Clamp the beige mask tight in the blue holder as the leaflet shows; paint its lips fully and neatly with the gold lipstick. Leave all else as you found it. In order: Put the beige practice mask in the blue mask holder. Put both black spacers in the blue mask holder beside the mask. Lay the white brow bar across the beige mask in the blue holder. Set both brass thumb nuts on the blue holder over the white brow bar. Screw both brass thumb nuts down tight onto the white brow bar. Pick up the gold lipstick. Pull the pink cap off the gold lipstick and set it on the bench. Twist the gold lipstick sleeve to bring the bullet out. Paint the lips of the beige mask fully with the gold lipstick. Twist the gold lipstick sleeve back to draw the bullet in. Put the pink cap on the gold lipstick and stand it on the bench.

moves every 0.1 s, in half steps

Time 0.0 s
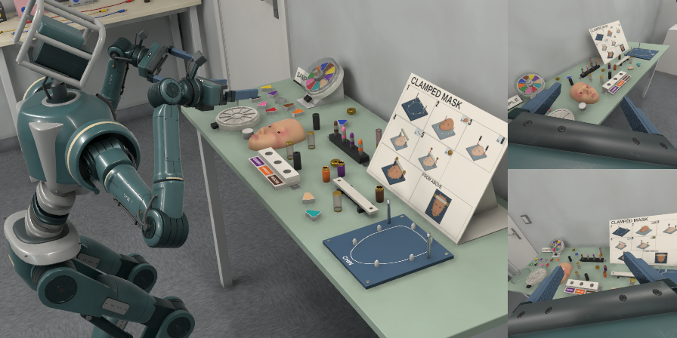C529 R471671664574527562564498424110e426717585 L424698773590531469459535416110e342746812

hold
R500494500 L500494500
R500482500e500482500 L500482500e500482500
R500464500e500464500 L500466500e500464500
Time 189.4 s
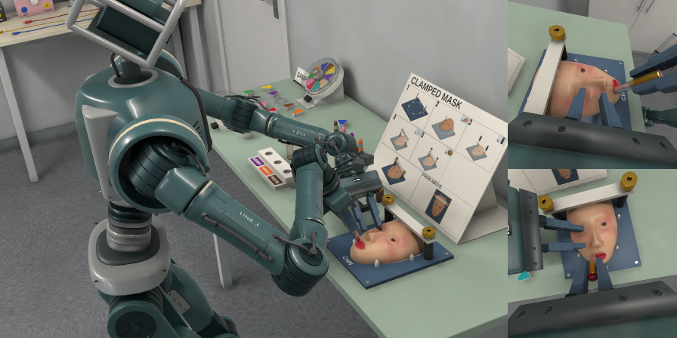C529 R530738600538591514537499407016e497704521 L542745611523568430404502470027e467703692

R511498493
R510498491
R510500491
R507502494
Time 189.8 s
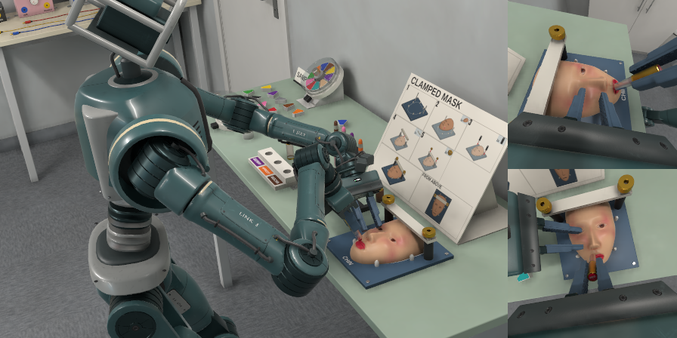C529 R531738599538591514537500407015e497703519 L542745611523568430404502470027e467703692

R506502492
R507502488
R507504488
R508504492
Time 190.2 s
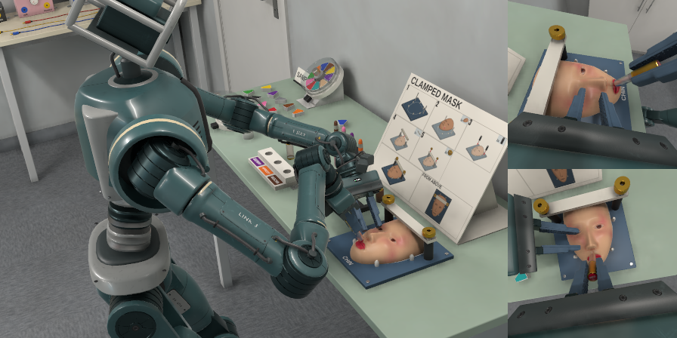C529 R531738597538591515537499407015e496703518 L542745611523568430404502470027e467703692

R508504492
R509504494
R507506494
R507504494
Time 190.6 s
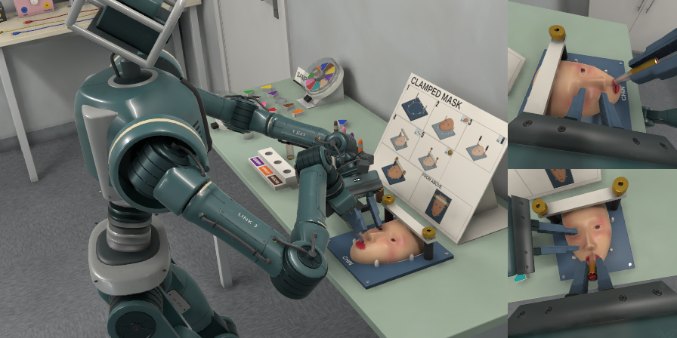C529 R532738596538591514537499407015e496703517 L542745611523568430405502470027e467703692

R507500496
R508492498
R504484499
R494480500
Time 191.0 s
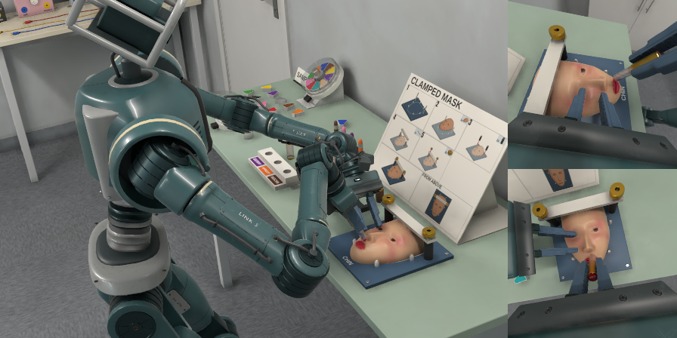C529 R532735596539591514536499407015e497702517 L542745611523568430404502470026e467703692

R480480501
R471482501
R468482502
R468484502
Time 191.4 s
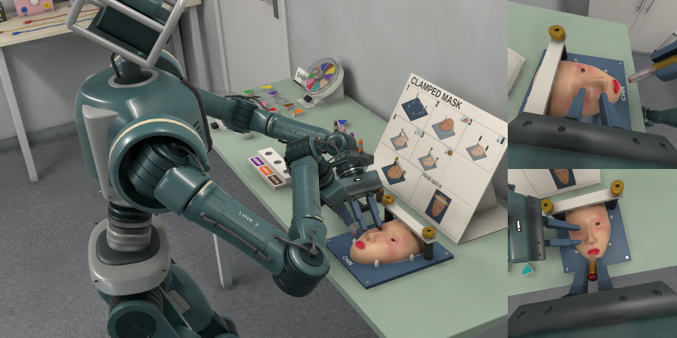C529 R526731596539591514536499407015e497702517 L542745611523568430404502471026e467703692

R476488504
R486494502
hold
hold
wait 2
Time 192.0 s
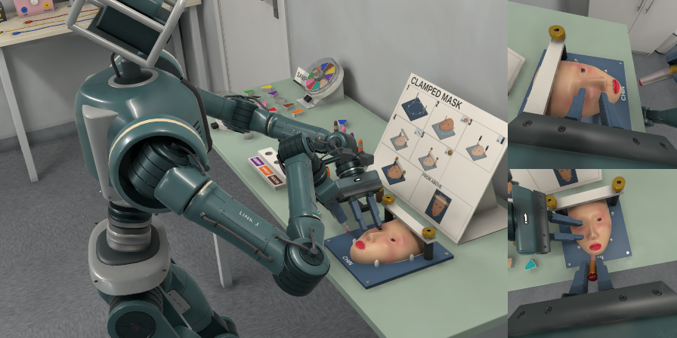C529 R523730596539591514536498407015e497702518 L542745611523568430404502471026e467703692

hold
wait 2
R506464507507486496500 L497468511498496507508
R514430515512468491500 L495426522491492515500
R518422520517454487500 L500400531477482531500
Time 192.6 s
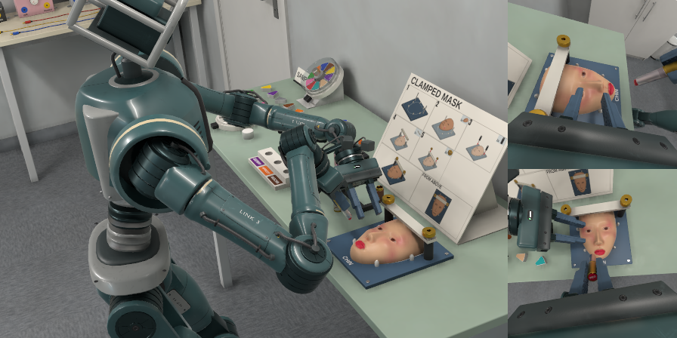C529 R525720598540588526551502414015e499699516 L541735614521566428406493466034e467700695

R519430524521446484500 L501402537465472548500
R521434526524444479500 L502404541461468557500
R521434528525444477500 L502402541460470560500
R521432526526444473500 L502400541459474564500
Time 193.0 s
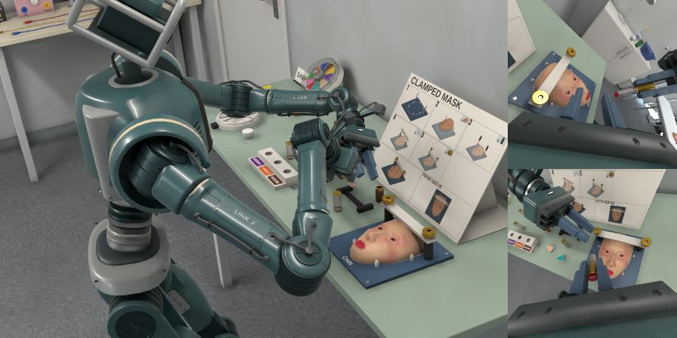C529 R530705604535575556582505443015e498693507 L541713623514549414429445457034e466695701

R522432523525448469500 L503402543461476566500
R521432524526450466500 L505402542464480567500
R521432524528454464500 L502404541464484569500
R521432524531456459500 L503402543464488571500
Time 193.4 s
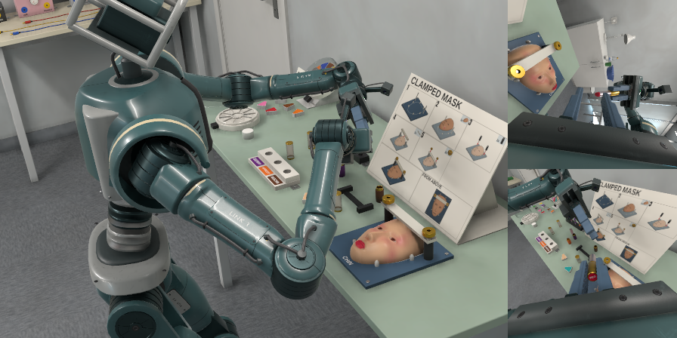C529 R535690609526553581596489476015e496690501 L542692633506529404473408471034e466690704

R520432522530460457500 L503402543466492571500
R522430521532464455500 L503402543469496572500
R520428522534466454500 L504406538471498571500
R520428520535468452500 L503416514475500564500
